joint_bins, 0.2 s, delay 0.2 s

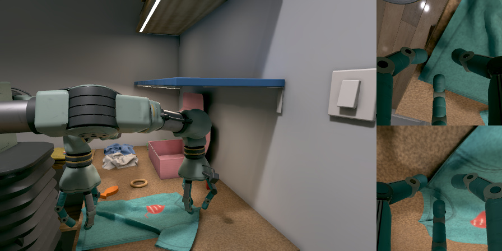R joints 96 10 -114 50 -98 89 22, 652 -117 37, 3 1 -100, -98 19 -2, 36, tips 0 -26 147, 22 13 147, -23 13 146. L joints 78 -7 -84 100 -143 123 125, 348 -134 41, -1 0 -100, 47 88 0, 36, tips 0 26 146, 22 -13 147, -23 -13 146. Torso joints 266. Base. Camera 485 -735 385, 22 96 -17, 97 -23 1

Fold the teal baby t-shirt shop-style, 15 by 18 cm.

128 128 128 127 128 128 128 65 128 128 128 128 128 128 128 128 128 128 128 128 128 128 128 128 66 128 128 128 128 128 128 128 128 128 128 128 128 128
